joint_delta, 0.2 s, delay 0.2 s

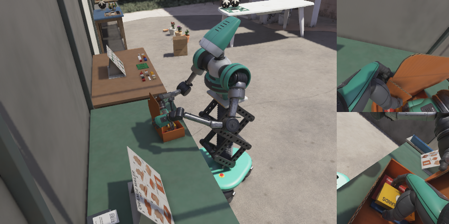R joints 36 14 -33 89 63 -85 -51, 451 11 35, -8 8 -99, 1 100 8, 72, tips 15 3 124, 24 90 126, 6 90 125, -10 40 66, -21 39 60. L joints 30 29 -18 102 61 -61 44, 557 79 167, -5 -81 -59, -100 0 8, 41, tips 13 -4 124, 21 -60 126, 4 -61 125, -13 -63 121, -27 -63 109. Torso joints 253. Base. Camera 950 1484 1122, -27 -81 -53, -93 37 -8

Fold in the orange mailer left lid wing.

R506496487481486493505501t500500500i500500500m499501503r500500500l500500500 L546483482453506463519490t502498500i500510499m500508500r500508500l500508500 B500500500
